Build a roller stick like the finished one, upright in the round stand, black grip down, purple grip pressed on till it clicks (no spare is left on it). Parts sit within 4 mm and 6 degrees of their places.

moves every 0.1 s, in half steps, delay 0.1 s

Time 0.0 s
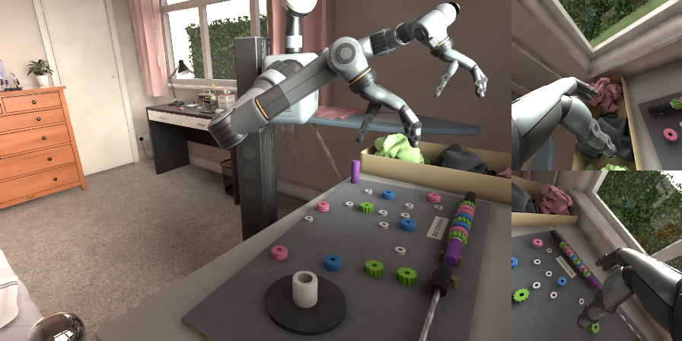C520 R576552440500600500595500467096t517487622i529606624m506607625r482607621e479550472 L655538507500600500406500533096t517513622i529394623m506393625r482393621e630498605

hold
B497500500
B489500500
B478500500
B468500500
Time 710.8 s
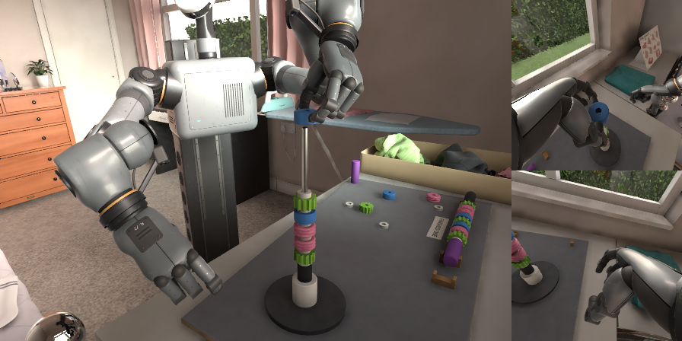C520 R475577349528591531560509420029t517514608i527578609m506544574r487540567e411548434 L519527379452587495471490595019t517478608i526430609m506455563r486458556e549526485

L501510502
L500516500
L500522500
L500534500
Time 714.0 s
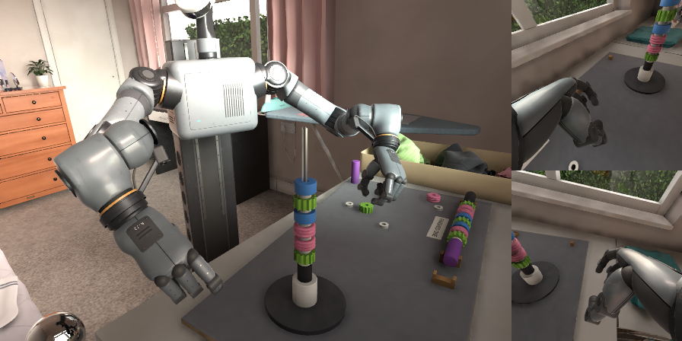C520 R476577349528591531560509420029t517514608i527578609m506544574r487540567e411548434 L568591433456590494469491595016t517476607i526431609m506456575r487460567e574565548

L552550576
L554550575500500497500
L549546568
L535536551502502499500
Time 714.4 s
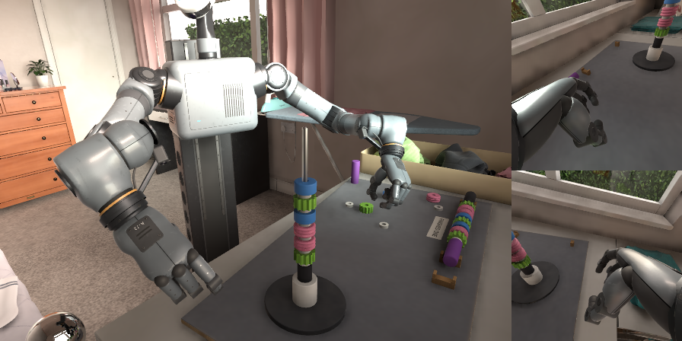C520 R476577349528591531560509420029t517514608i527578609m506544574r487540567e411548434 L579602449458590494469492595016t517476607i526431609m506456575r487460567e573565564

L523524532
L512510516
hold
hold
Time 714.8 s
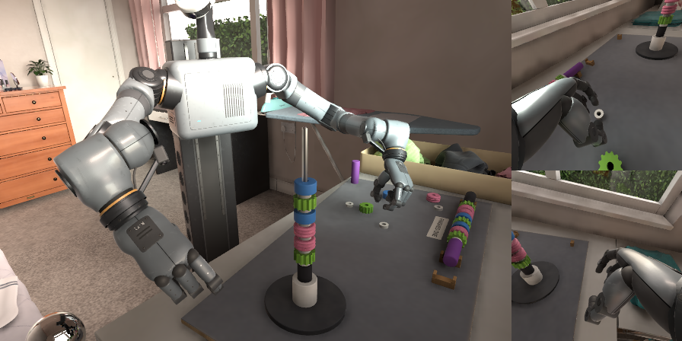C520 R475577349528591531560509420029t517514608i527578609m506544574r487540567e411548434 L582605454458591495470492595016t517476607i526431609m506456575r487460567e573565567

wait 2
L501512492
L503524483
L504540475
L505550472
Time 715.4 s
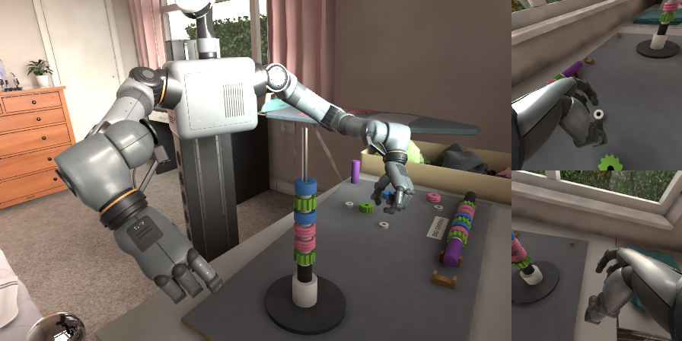C520 R475577349528591531560509420029t517514608i527578609m506544574r487540567e411548434 L583610451458590495470491595016t517476607i526431609m506456575r487460567e572567563

L503544480
L501532492t500498500i500503499
L502516499499498498500t500495500i500505499
Li500505500
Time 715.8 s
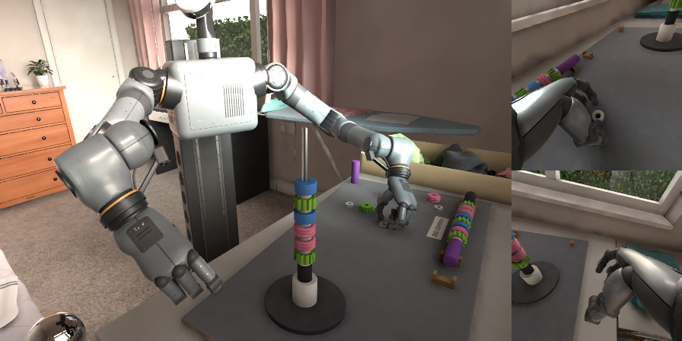C520 R475577349528591531560509420029t517514608i527578609m506544574r487540567e411548434 L583618448458590495470492595015t517476607i526432609m506456575r487460567e571569560

L500500500500496500500i500505500
Li500504500
L498500501500496500500t500499500i500505500
Lt500502500i500501500
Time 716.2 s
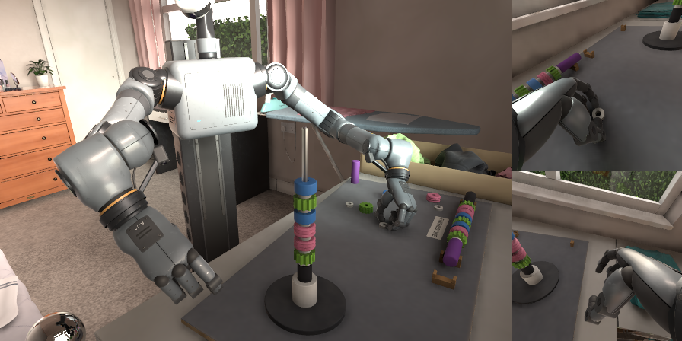C520 R475577349528591531560509420029t517514608i527578609m506544574r487540567e411548434 L584618448458591494468492594008t517472608i525437609m506456575r487460567e570569560

L498500501500496500500t500499499i500502499m500500498r500500498
L500500500i500502498m500500497r500500497
L500500500500498500500t501496499i500504498
L500498500500496500500i500505498m500500497r500500497
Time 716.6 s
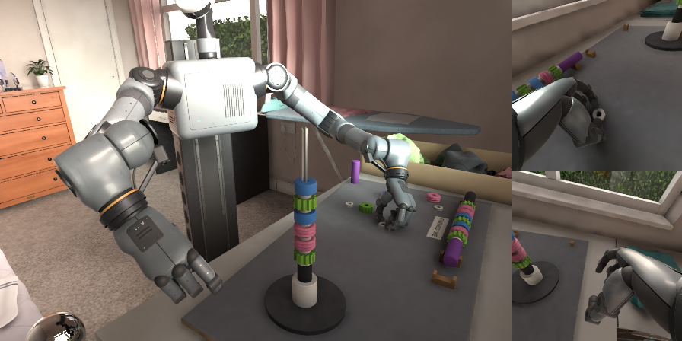C520 R475577349528591531560509420029t517514608i527578609m506544574r487540567e411548434 L584618448458591492465492593008t517472607i525438609m506456573r487460564e570570561

L500488500t501495499i500506498m500500497r500500497
L500478500t501494498i500507498m500500497
L500462500t501493497m500500497r500500497
L500452500t501492497i499508497m500500497r500500497
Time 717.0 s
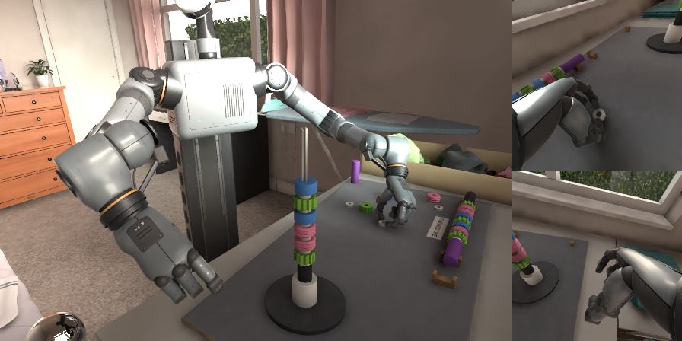C520 R476577349528591531560509420029t517514608i527578609m506544574r487540567e411548434 L583614448458591492464492593008t517472608i525439609m506456570r487460562e571569562

L500466500
Lm500500497r500499498
L500500500
hold
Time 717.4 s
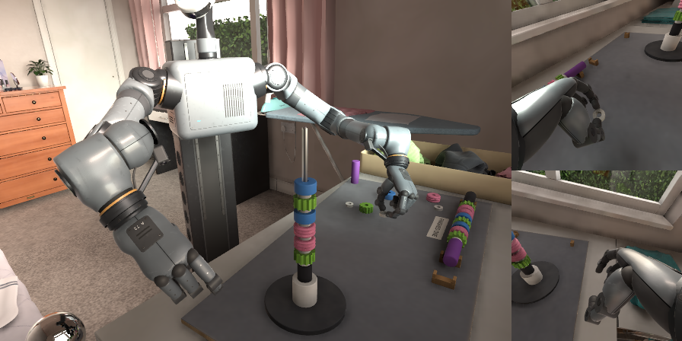C520 R475577349528591531560509420029t517514608i527578609m506544574r487540567e411548434 L583609448458591492464492593007t516472608i525439610m506456566r487459559e572567562

L499498498i499508496m500499498r500499498
L493490493
L484478482
L470458465500502500500
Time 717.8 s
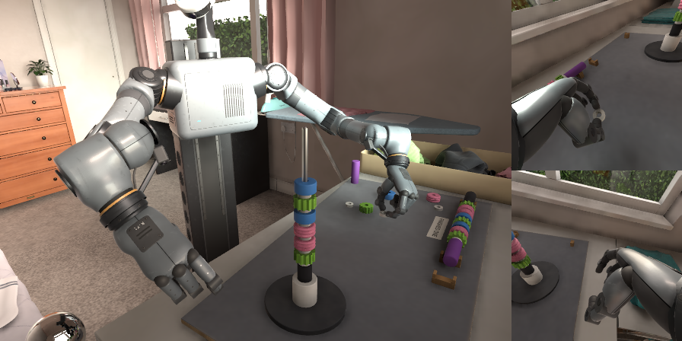C520 R476577349528591531560509420029t517514608i527578609m506544574r487540567e411548434 L582607447458591492464492593008t516472608i525439610m506455564r487458557e572567560

L457442450
L452432443
L451430442500502500500
L451428442
